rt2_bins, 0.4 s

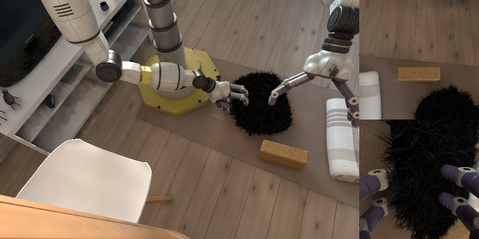R 452 169 68, 46 52 -72, 47 55 70, 74, tips 30 -49 233, 29 51 233, -29 51 233, -29 -47 233. L 827 159 466, 35 -54 -77, -84 -54 0, 202, tips 30 146 211, 29 -148 215, -29 -148 215, -29 147 215. Camera 969 -419 1307, -46 16 -87, 56 81 -15

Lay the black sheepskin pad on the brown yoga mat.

0 118 118 147 119 136 130 168 128 125 130 128 135 130 128 135 130 128 122 130 128 128 128 128 128 128 0 128 128 128 128 128 128 128 128 128 128 128 128
